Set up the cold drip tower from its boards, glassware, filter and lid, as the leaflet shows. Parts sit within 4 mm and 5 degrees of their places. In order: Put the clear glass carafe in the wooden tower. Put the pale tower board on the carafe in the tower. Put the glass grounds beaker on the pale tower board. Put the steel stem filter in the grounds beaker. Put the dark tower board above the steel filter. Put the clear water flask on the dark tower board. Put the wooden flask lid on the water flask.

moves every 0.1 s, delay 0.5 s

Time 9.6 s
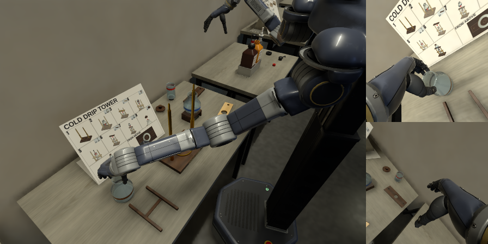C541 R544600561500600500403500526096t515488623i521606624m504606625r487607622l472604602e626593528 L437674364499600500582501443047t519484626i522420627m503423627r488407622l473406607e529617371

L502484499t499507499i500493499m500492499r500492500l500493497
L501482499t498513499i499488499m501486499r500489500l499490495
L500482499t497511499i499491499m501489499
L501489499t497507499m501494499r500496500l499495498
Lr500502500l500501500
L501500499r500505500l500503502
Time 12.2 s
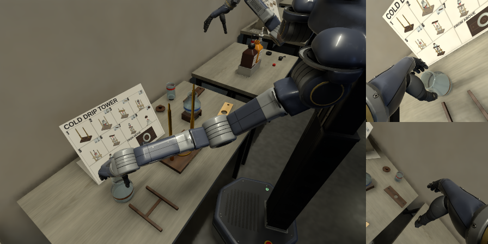C541 R544600561500600500403500526096t515488623i521606624m504606625r487607622l472604602e626593528 L437676365500600500582500443076t515499624i521408625m504407625r488407622l473410609e529617370

Li500511500m500510500
Lt501490500i500510500m500510500
Lt502486499m500510500
Lt502482498m500510499
Lt502481498m500511498
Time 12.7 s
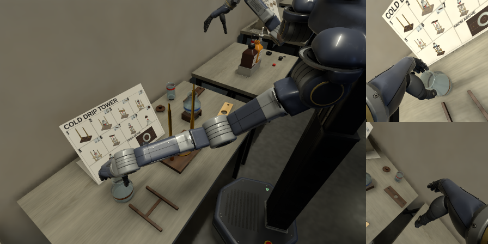C541 R544600561500600500403500526096t515488623i521606624m504606625r487607622l472604602e626593528 L437676365500600499582500443051t517484625i521420625m504417626r488407622l473410609e529617370

Lt501480498i499509499
hold
Lt499481498
hold
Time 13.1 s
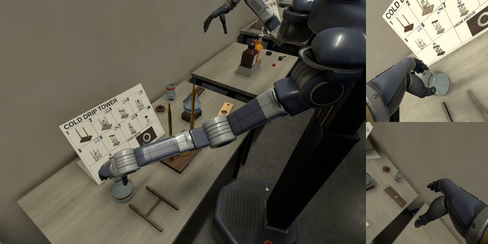C541 R544600561500600500403500526096t515488623i521606624m504606625r487607622l472604602e626593528 L437676365500600499582500443047t518484625i522422626m504422627r488407622l473410609e529617370

L501499499
L501494499
L500486499e498497505
L500475499e497495507
L501468499
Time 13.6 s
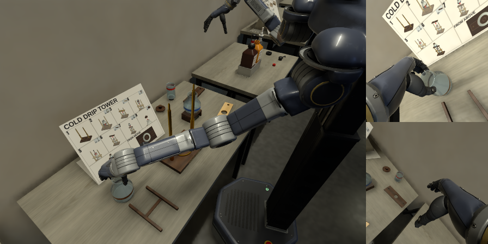C541 R544600561500600500403500526096t515488623i521606624m504606625r487607622l472604602e626593528 L437676365500600499582500443046t518483626i521421626m503422627r488407622l473410609e529617370

L501472499
L501480499
L501490500
L500496500
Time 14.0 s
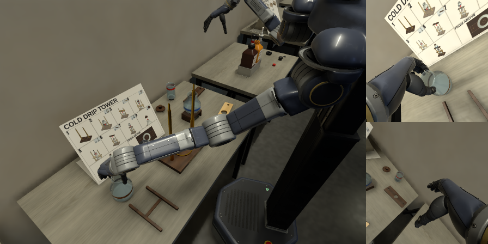C541 R544600561500600500403500526096t515488623i521606624m504606625r487607622l472604602e626593528 L437671365500600499582500443046t518483626i521422626m503422627r488407622l473409609e529616372

hold
hold
L509498501
L518497504
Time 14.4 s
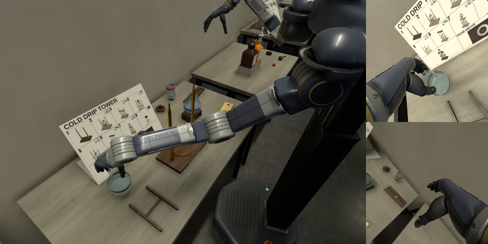C541 R544600561500600500403500526096t515488623i521606624m504606625r487607622l472604602e626593528 L437662365500600499582500443046t518483627i521422626m503422627r488407622l473409609e528615373

L530495508
L540494511
L547494514
L550493515500500499500
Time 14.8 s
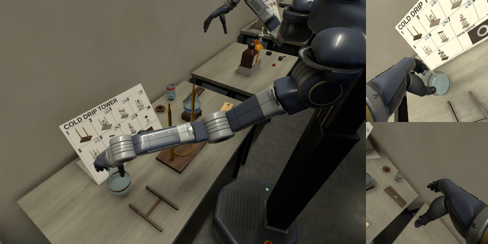C541 R544600561500600500403500526096t515488623i521606624m504606625r487607622l472604602e626593528 L438662365500600499582500443046t518483627i521422626m503422627r488407622l473409609e529616374

L551493515e542521505
L551493515e544519500
L551494515
L551494515
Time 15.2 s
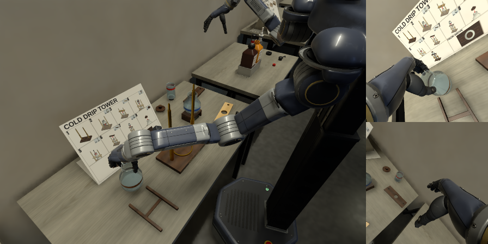C541 R544600561500600500403500526096t515488623i521606624m504606625r487607622l472604602e626593528 L454660370499600499582500443046t518483627i521422626m503422627r488407622l473409608e543626379

L551494515
L550493515500500499500
L549495519
L546497525
